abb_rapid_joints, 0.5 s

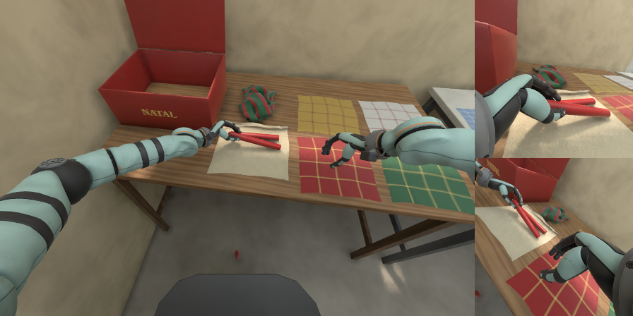R joints 62 91 -70 123 75 -38 68, 461 -259 933, -5 30 -95, 99 17 0, 32, tips 13 17 105, 17 61 105, 3 62 105. L joints 64 36 -74 70 58 -1 76, 620 -1 861, 3 -85 -53, -99 4 -12, 15, tips 13 -24 104, 18 -50 104, 3 -54 106. Torso joints 245. Base. Head 0 46. Camera 137 -1 1362, 60 0 -80, 0 -100 0
T_ROB_R: MoveAbsJ [61.8,91.0,-70.4,123.0,75.0,-37.7,67.5], vmax, fine, tool0;
T_ROB_R: g_MoveTo 32.4;
T_ROB_R: Set_thumb [12.5,16.6,104.8];
T_ROB_R: Set_index [17.5,61.3,105.1];
T_ROB_R: Set_middle [3.4,61.9,104.9];
T_ROB_L: MoveAbsJ [63.8,35.7,-74.1,70.1,57.9,-0.6,76.5], vmax, fine, tool0;
T_ROB_L: g_MoveTo 15.3;
T_ROB_L: Set_thumb [12.8,-24.2,103.8];
T_ROB_L: Set_index [18.0,-50.0,104.3];
T_ROB_L: Set_middle [3.3,-54.2,105.6];
Set_torso [245.1];
Set_base [0.0,0.0,0.0];
Set_head [0.0,45.8];

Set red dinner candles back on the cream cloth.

T_ROB_R: g_MoveTo 32.6;
T_ROB_R: Set_thumb [12.7,16.5,104.8];
T_ROB_R: Set_index [17.4,61.6,105.0];
T_ROB_L: MoveAbsJ [65.4,33.9,-81.7,64.1,57.2,7.7,76.9], vmax, fine, tool0;
T_ROB_L: g_MoveTo 1.2;
T_ROB_L: Set_thumb [12.6,-29.3,102.8];
T_ROB_L: Set_index [18.0,-51.0,105.3];
T_ROB_L: Set_middle [3.7,-47.8,103.2];
